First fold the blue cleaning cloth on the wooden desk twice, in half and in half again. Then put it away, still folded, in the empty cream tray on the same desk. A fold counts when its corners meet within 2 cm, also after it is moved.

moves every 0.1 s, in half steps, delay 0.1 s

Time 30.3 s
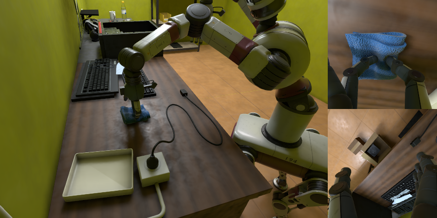C536 R551560494500600500453500412126t500425645i523574647m500574647r477574647e605512552 L474617406500600500536500407015t500516646i523398629m500484648r477397629e535535452

Lt500497499m500504498
Lt500490496i500502502m500515494r500502502
L500504500t500483492i500506505m500526487r500506505
Lt500478489i500506505m500533482
Li500506505r500506505
Li500506505r500506505
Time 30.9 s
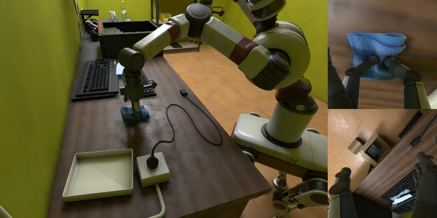C536 R551560494500600500453500412126t500425645i523574647m500574647r477574647e605512552 L474617406500600500536500407005t500512644i523402633m500489646r477402633e535535452

Li500507505r500507505
L500500500i500507505r500507505
L500484500i500506504r500506504
L500464500i500506504r500506504
L500444500i500504502
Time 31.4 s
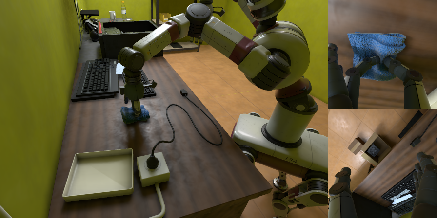C536 R551560494500600500453500412126t500425645i523574647m500574647r477574647e605512552 L474615406500600500536500407004t500512644i523412640m500489646r477412640e536533452

L498430498e513474497
L490428478i500501501r500501500
L480434451i500503501
L470444428i500502501r500501500
L464452417502504500500i500500499r500503501e460486426
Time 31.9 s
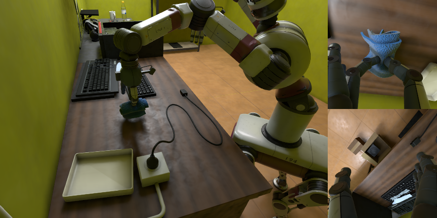C536 R551560494500600500453500412126t500425645i523574647m500574647r477574647e605512552 L471598399500600500536500407004t500512644i523417643m500489646r477416642e534525443

L459468412508510502500i500502501r500504502e451498412
L454484407514518503500r500504502e446512399
L450490406519522506500i500504502r500504502e451512383
L453490404519522506500e460514371
L459496412517520506500e468520373
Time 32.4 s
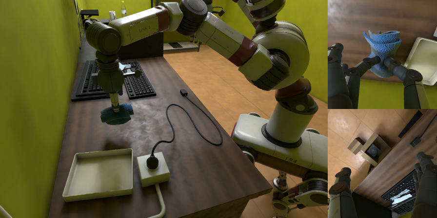C536 R551560494500600500453500412126t500425645i523574647m500574647r477574647e605512552 L460590375499599512523512403004t500511644i523420644m500489646r477421645e521527414

L466504421513516505500i500502500
L480508432507510504500
L496510442504504503500i500501500
L504510464
hold
